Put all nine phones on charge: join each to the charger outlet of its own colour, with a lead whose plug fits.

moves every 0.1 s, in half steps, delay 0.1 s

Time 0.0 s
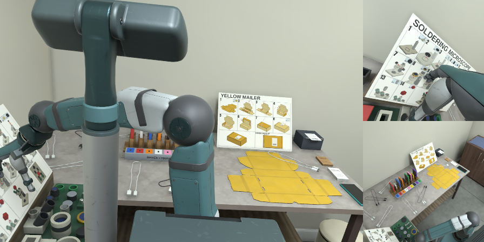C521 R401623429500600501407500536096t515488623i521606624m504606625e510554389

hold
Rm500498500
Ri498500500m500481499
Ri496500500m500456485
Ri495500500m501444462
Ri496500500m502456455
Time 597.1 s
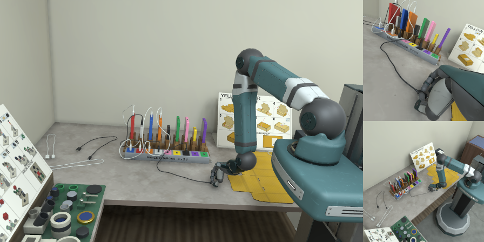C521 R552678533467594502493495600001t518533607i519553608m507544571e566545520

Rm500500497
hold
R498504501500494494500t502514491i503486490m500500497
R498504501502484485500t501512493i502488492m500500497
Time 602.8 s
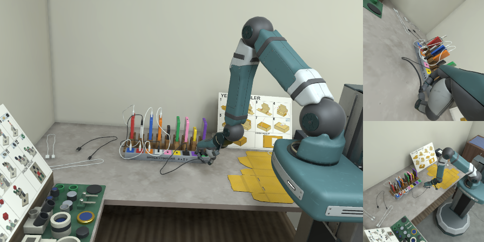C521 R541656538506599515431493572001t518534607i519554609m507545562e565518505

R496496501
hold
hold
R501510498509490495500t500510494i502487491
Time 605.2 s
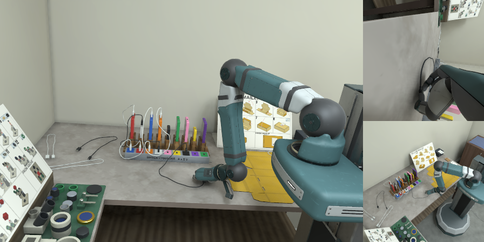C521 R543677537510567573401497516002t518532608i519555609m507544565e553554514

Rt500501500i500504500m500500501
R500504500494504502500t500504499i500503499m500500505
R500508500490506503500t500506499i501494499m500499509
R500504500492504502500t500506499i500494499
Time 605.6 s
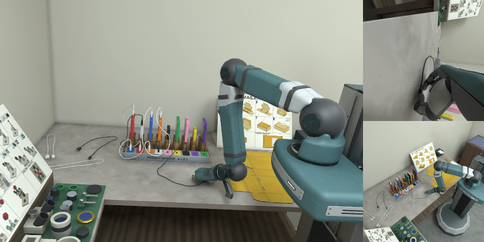C521 R543677536511569572402497518005t518531607i519559609m507544566e553554514

R500502500t500503500i499497500
Rt501502498i500500498
Rt501504497i501498497m500500498
Rt501506496i501495496m500500497
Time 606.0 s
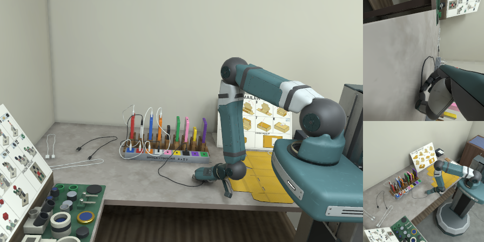C521 R543678536511571569402496520000t517534607i518556609m507543574e553553514

R500502500502498499500t501503498i500497498
R500502500508496498500t501502499i500498499m500500497
R499500498514492498500t501503499m500500497
R499500498518490497500i501497499m500500497
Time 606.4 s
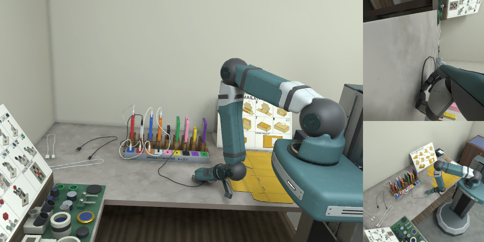C521 R543678537511569571402497518000t517535606i519556607m507543571e553554514

R500502500518492497500t501504499i501496499m500500497
R500502500512494499500t501503499m500500497
Rt501504499m500500497
Rt501505498m500500497
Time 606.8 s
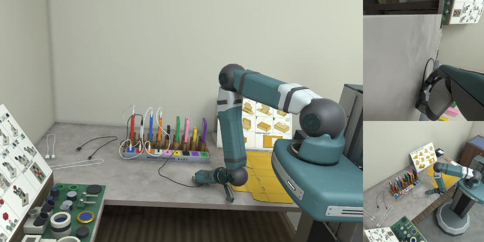C521 R543678537508560579401497512000t517535606i519556607m507543567e552559514

Ri500495498m500501498
Rt501507497i501494497m500501498
Rt501509496i501492496
R500500500m500501499
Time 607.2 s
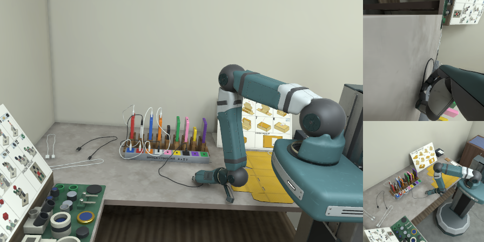C521 R543678537508560580401497512000t517535606i519556607m507544564e552559514

R500492500498500501500i502491496
R501482502494502500500t502508496i502492496m500501499
R501462502488506501500t501505498i501495498
R499446502481510506500t501504498i499497498
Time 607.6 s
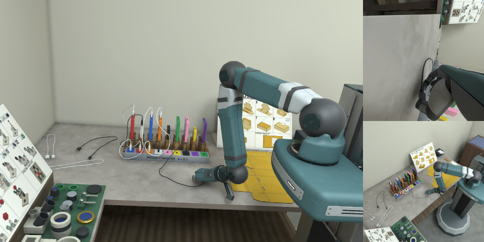C521 R543675537509563577401497513000t517535606i520556608m507545563e552556514

R495452504476514509500
R492468502472518510500
R488474503470518513500
R489476505472520512500
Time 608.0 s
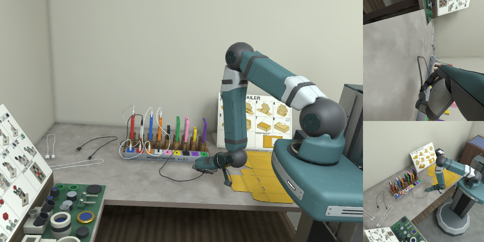C521 R542666537512577563403494525001t517535606i519556608m507545562e555540511

R489476505472520512500
R488476503472522512500
R488476503472522510500
R488476503474522510500
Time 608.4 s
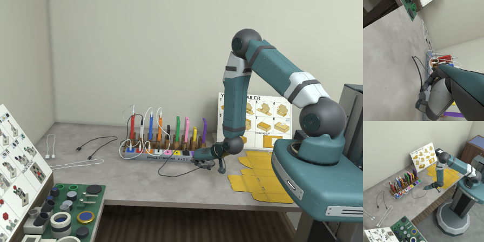C521 R539662537512589544410492542001t517535606i519556608m507545562e558528508

R489476505474524510500
R489478505476522509500
R492486502485514506500
hold
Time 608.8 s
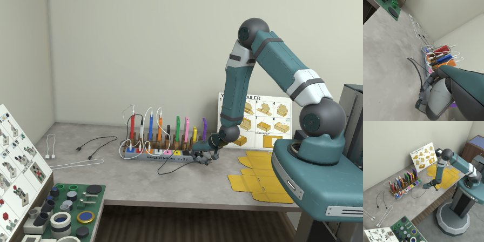C521 R537657537511596525419495558001t517535606i519556608m507545562e561520504

R500500500500500500500
hold
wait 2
R476478532495508506500t501508496i501493496m500499501
R450458565491518511500t502512494i502489494
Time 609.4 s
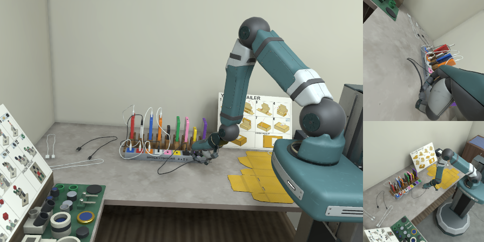C521 R536657537511597523419495559001t517535606i519556608m507545562e561519504

R441450576487520514500t502513493i502488493m500500501
R442450573487522514500
R442448573487522514500t502514492i502488493m500501500
R442448573489520514500m500500499
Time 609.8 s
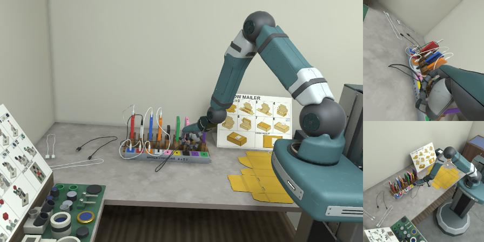C521 R523646554504599513431493572000t517535606i523555608m507545564e564514501

R442450573489520514500
R442452573489520514500
R445452575489522514500
R451456575490524515500
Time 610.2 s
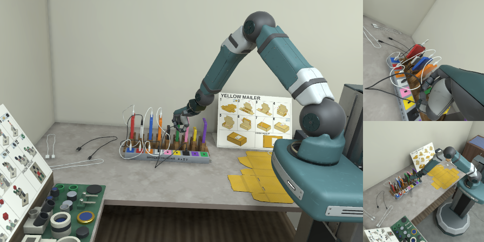C521 R510635570495600504444494582000t517535606i518556609m507545563e564514501

R467468570491526517500
R481484564491528519500t503516491i503485490
R495492560494528521500t504519489i504483488
R505498559495528520500t504521486i504481485
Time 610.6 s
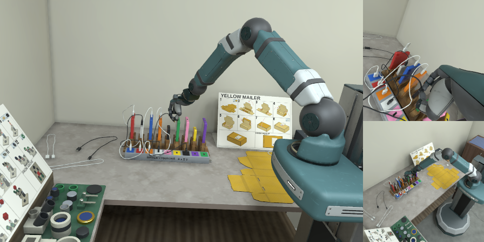C521 R503629584482598499462494593000t517536606i519556609m507545563e563519505

R509500558495530520500t505523484i505479483
R508500556494530523500
R507502552495526520500t504519488i504482487m500501499
R508502548497522518500t503516490i503486490m500501498
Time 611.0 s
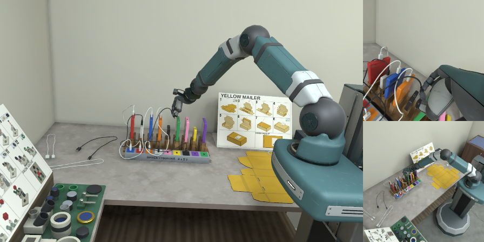C521 R504629597467594500485495599000t517535607i519556608m507545563e565525510

R508498529499514511500t502513492i503488492m500501499
R505498509t502516490i503486490
hold
Rt502514492i503488492m500499501
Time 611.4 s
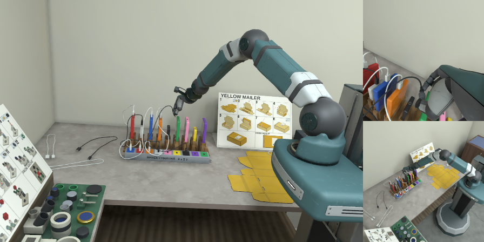C521 R505629602461592502493495600001t518535607i519556608m507546561e565528513

R500502500
hold
hold
R485520500500498500500
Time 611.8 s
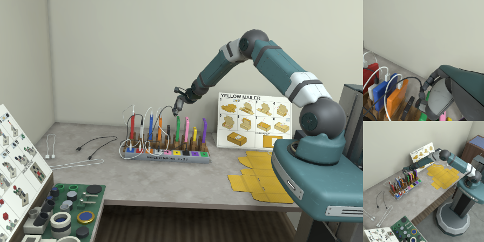C521 R505629602461592502493495600000t518535607i518556608m507545562e565529513

R471542500
R468546499500496500500
R475534499
R483524499500498500500
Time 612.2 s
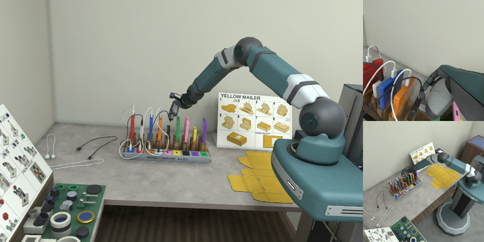C521 R499637602461592501491495599000t518535607i518556608m507545562e562535514

R487520500
R494516500
R498512501
R499514498
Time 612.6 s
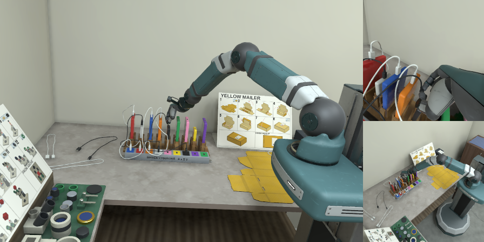C521 R497641602461592500490495599000t518535607i519556608m507545562e561540515

R499514498
R500508500
Rt501515491i503487491
Rt501517489i503484489
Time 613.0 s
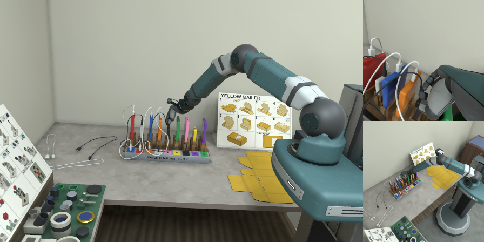C521 R497642602461592501490495599000t518535607i519556608m507545562e560541516

Rt502520487i504482487
Rt502523484i505479484
R502506499t503526482i505477482
R504506501t503527480i505476480
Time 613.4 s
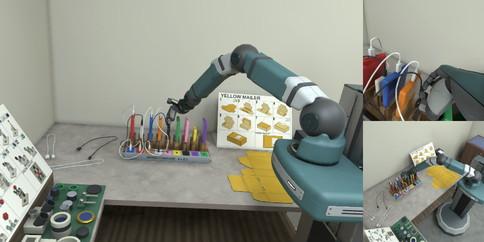C521 R497642602461592501490495599000t518535606i519556608m507545562e560541516

R506506500
R508508500
R509508502
R507504502500502500500
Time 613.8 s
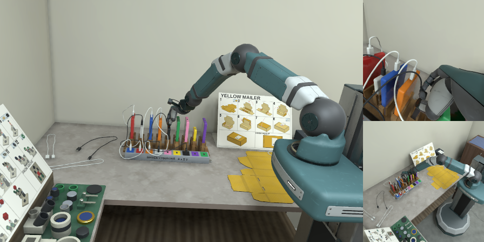C521 R499643602461592501490495599000t518536607i519556608m507545562e561541516

R506502500
R507502502
R507504502499498496500
R504504501500496494500
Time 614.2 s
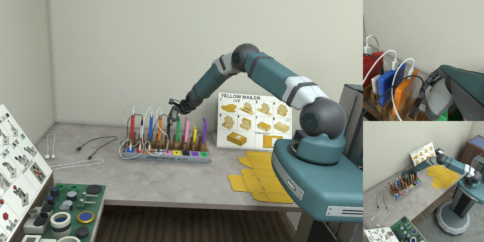C521 R500643602461592501491495599000t518536607i519556608m507545562e561541516

R504506501502494493500
R506506500502492491500
R506508500500492492500
R504506501500494494500
